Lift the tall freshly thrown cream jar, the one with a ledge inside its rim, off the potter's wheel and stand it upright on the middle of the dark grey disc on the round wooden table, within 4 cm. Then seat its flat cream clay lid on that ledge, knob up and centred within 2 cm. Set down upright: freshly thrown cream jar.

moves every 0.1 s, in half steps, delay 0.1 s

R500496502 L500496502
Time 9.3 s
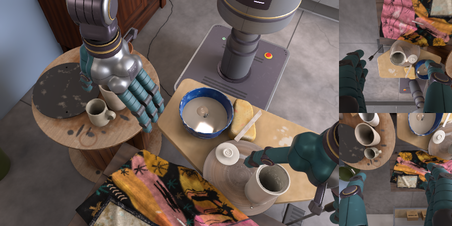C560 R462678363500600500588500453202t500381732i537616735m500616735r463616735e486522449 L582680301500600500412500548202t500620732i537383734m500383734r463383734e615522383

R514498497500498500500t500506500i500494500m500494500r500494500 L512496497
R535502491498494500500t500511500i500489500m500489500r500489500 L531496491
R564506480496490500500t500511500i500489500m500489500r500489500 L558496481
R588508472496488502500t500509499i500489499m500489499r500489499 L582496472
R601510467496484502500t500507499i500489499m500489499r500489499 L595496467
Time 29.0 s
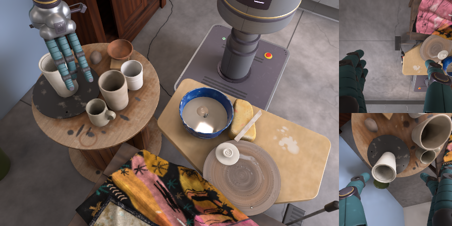C560 R404705425487599490562500422171t500396732i537658712m500596735r463664707e457526480 L653679276500600500412500548202t500620732i537383734m500383734r463383734e652537375

R602498456504484498500t500507500m500488500
R600496455504482496500t500508500m500488500
R600498457504482496500t500508500m500488500
R600498457504482496500t500508500m500488500
R600498455504482498500t500509499m500488500
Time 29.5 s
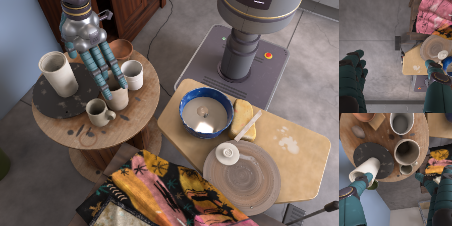C560 R428705414490599491573501431145t500406732i537658712m500579735r463664707e466522469 L653679276500600500412500548202t500620732i537383734m500383734r463383734e652537375

R600496455504482498500t500509499m500488500
R600498457504482496500t500510500m500488500
R598498457502484496500t500510500m500488500
R600498457502482496500t500510500m500488500
R600498457502482496500t500511500m500488500e548504453
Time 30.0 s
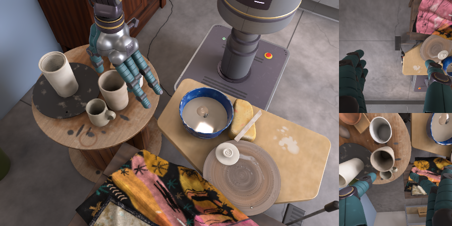C560 R455705402493599492583501444113t500419732i537658712m500561735r463664707e479519457 L653679276500600500412500548202t500620732i537383734m500383734r463383734e652537375

R598496457504482498500t500511500m500488497e548506455
R598496457504482498500t500510500m500488490e546508460
R600498457502484496500t500511500m500489485e547508462
R600498457502484496500t500512500m500495490e545510462
R598496457502482498500t500512500m500496490
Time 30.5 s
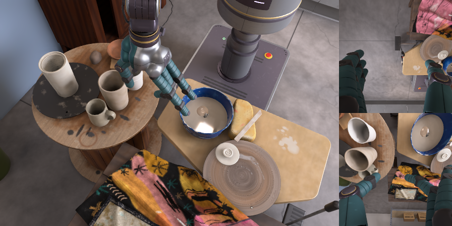C560 R482705390496600494591501458079t500434732i537658712m500541722r463664707e494518446 L653679276500600500412500548202t500620732i537383734m500383734r463383734e652537375

R600498457502482498500t500512500m500497492
R600496455502482496500t500512493m500497493
R598496457502482496500t500512487
R598498457502482496500t500511482
R598502457502482498500t500505490
